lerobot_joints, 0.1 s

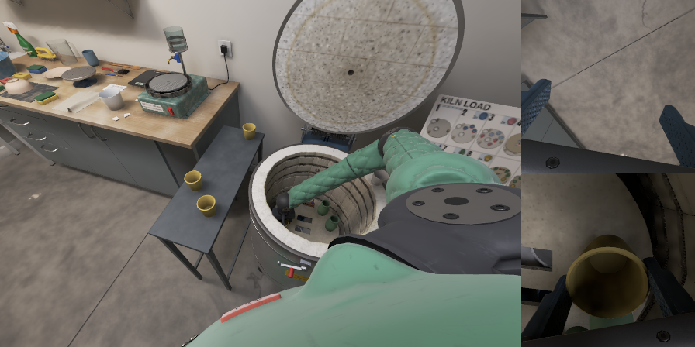R joints 48 55 -108 95 -130 44 -93, 502 -393 242, 0 0 -100, 43 90 0, 70. L joints 149 87 -129 102 97 -109 16, 592 693 1052, 0 0 -100, 0 100 0, 110. Torso joints 802. Base. Head -30 50. Camera 126 -36 1267, 55 -32 -77, -50 -87 0
{"right_j1.pos": 48.3, "right_j2.pos": 55.4, "right_j3.pos": -108.5, "right_j4.pos": 94.8, "right_j5.pos": -129.8, "right_j6.pos": 43.8, "right_j7.pos": -93.4, "right_grip.pos": 63, "left_j1.pos": 149.4, "left_j2.pos": 87.0, "left_j3.pos": -129.4, "left_j4.pos": 102.3, "left_j5.pos": 97.0, "left_j6.pos": -108.7, "left_j7.pos": 15.5, "left_grip.pos": 100, "t1.pos": 802.4, "forward.pos": 0.0, "left.pos": 0.0, "turn_left.pos": 0.0, "pan.pos": -30.0, "tilt.pos": 50.0}

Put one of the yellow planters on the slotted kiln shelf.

{"right_j1.pos": 48.1, "right_j2.pos": 55.0, "right_j3.pos": -108.4, "right_j4.pos": 94.1, "right_j5.pos": -129.7, "right_j6.pos": 43.5, "right_j7.pos": -93.5, "right_grip.pos": 58, "left_j1.pos": 149.4, "left_j2.pos": 87.0, "left_j3.pos": -129.4, "left_j4.pos": 102.3, "left_j5.pos": 97.0, "left_j6.pos": -108.7, "left_j7.pos": 15.5, "left_grip.pos": 100, "t1.pos": 802.2, "forward.pos": 0.0, "left.pos": 0.0, "turn_left.pos": 0.0, "pan.pos": -30.0, "tilt.pos": 50.0}
